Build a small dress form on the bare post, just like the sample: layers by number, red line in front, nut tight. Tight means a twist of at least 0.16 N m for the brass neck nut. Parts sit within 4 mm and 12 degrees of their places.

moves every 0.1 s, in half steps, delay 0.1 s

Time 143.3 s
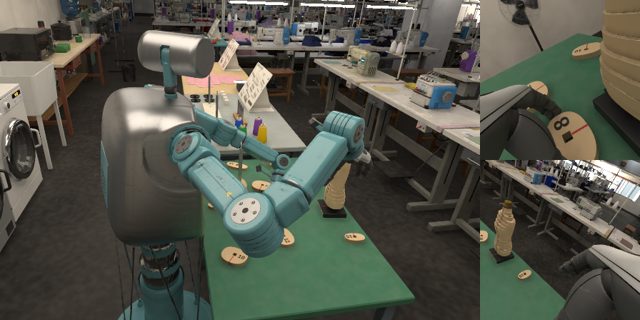C528 R572614445487595528590500543096t515489623i521603625m504604625e511602376 L537715541469595494483501598087t515503624i521403625m504400625e488638571

Lt500496500i500505500m500507501
Lt500500501i501500500
Li500499500
Lm499505500
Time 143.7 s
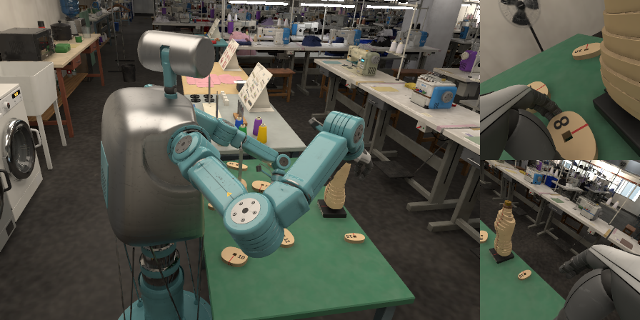C528 R572614445487595528590500543096t515489623i521603625m504604625e511602376 L537715541470595494483501598084t515503625i521404625m505404625e488638571

Lt500502499m499505500
Lt500502499m499505500
Lm500505500
Lm500505500
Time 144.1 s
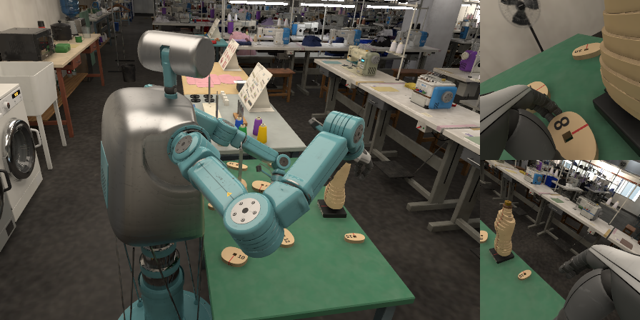C528 R572614445487595528590500543096t515489623i521603625m504604625e511602376 L537715541470595494483501598085t515505624i521403625m504407625e488638571

Lm500506500
hold
Lt500491502i500506501m500502501
Lt501477502i500514501m500506500
Lt501465500i500522501m500510500
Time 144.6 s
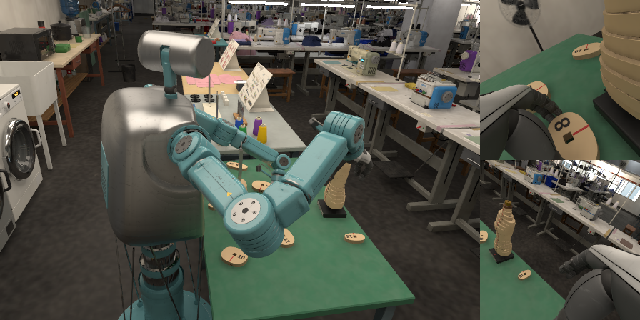C528 R572614445487595528590500543096t515489623i521603625m504604625e511602376 L537715541470595494483501598080t515503625i521407626m505408625e488638571

Lt501464499i499522500m500513499
Li499522500
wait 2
L500482500
L500458502
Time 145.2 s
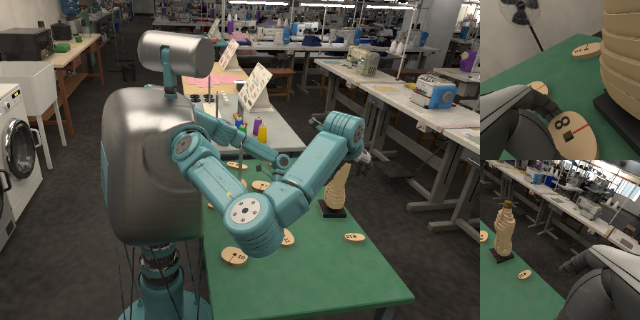C528 R572614445487595528590500543096t515489623i521603625m504604625e511602376 L537715541469595494483500598078t515501625i521407626m504409625e488638573

L505432511
L507422521
L509420543500492500500e490452563
L506426565500486500500e481452570
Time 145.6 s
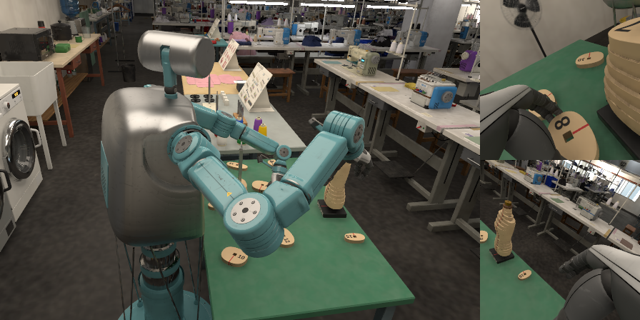C528 R572614445487595528590500543096t515489623i521603625m504604625e511602376 L538701544470595495482500598078t515501625i521407626m504409625e486630586

L495436584500478500500e468460581
L484450591498474502500e451470583
L470466595498472502500
L458480593500472500500
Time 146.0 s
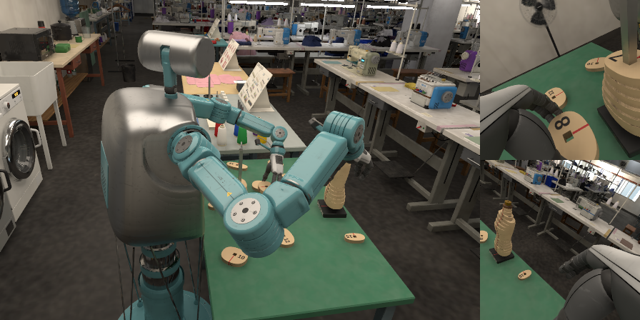C528 R572614445487595528590500543096t515489623i521603625m504604625e511602376 L536689562471595490466500594078t514501625i521407626m504409625e477623603

L448496592500472500500
L439508587500472500500
L433522580500472502500t503466499i499523500e411496553
L430532574500472502500e414496544
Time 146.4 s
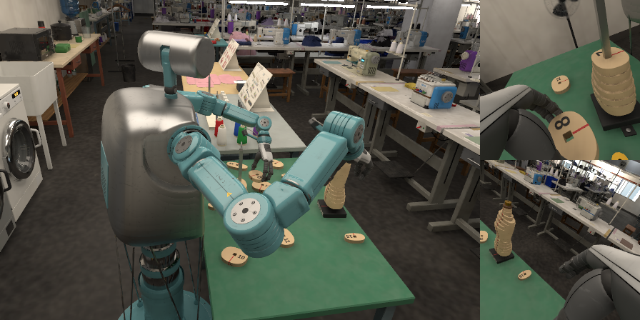C528 R572614445487595528590500543096t515489623i521603625m504604625e511602376 L525689580474595484448500585078t515501625i521407626m504409625e458621617

L429542566500474502500
L432550556500474500500
L444554543500476500500
L458554531500480500500
